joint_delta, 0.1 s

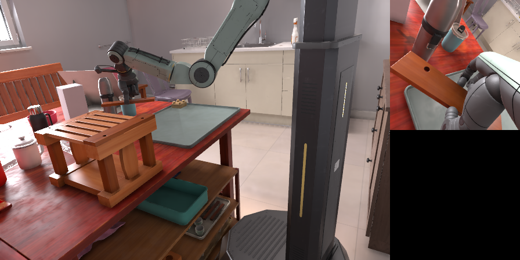R joints -33 30 83 -34 -101 65, 652 241 156, -4 2 -100, 74 -68 -5, 27, tips 22 25 129, 22 89 130, 8 54 76, -13 51 67. Torso joints 651. Base. Camera -409 901 469, 66 -66 -36, -73 -68 -9

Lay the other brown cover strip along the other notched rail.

R466517503514505463485t500505498i501494498m500499501r500500500
